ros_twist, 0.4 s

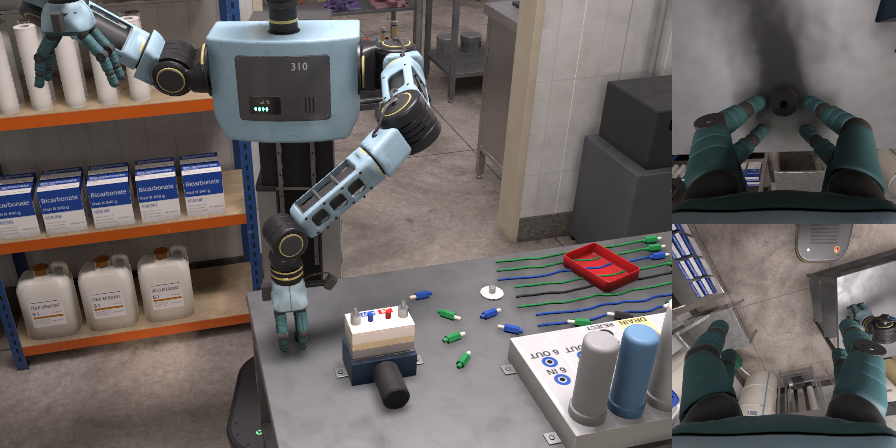R 363 -331 489, 0 0 -100, 0 100 0, 112, tips 19 -66 131, 19 66 131, -19 66 131, -19 -66 131. L 485 28 15, 0 0 -100, 98 21 0, 38, tips 18 27 131, 19 -27 131, -19 -26 131, -19 26 131. Base. Camera 1599 171 908, -86 -4 -50, -3 100 -2

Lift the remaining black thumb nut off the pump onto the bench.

right_twist: {linear: {x: 0.000, y: 0.000, z: 0.000}, angular: {x: 0.00, y: 0.00, z: 0.00}}
right_gripper: {position: 0.112}
right_thumb: {thumb_x: 0.000, thumb_y: 0.000, thumb_z: 0.000}
right_index: {index_x: 0.000, index_y: 0.000, index_z: 0.000}
right_middle: {middle_x: 0.000, middle_y: 0.000, middle_z: 0.000}
right_ring: {ring_x: 0.000, ring_y: 0.000, ring_z: 0.000}
left_twist: {linear: {x: 0.000, y: 0.000, z: 0.096}, angular: {x: 0.00, y: 0.00, z: 0.00}}
left_gripper: {position: 0.075}
left_thumb: {thumb_x: 0.000, thumb_y: 0.047, thumb_z: 0.000}
left_index: {index_x: 0.000, index_y: -0.048, index_z: 0.000}
left_middle: {middle_x: 0.000, middle_y: -0.055, middle_z: -0.002}
left_ring: {ring_x: 0.000, ring_y: 0.051, ring_z: 0.000}
cmd_vel: {linear: {x: 0.000, y: 0.000}, angular: {z: 0.000}}
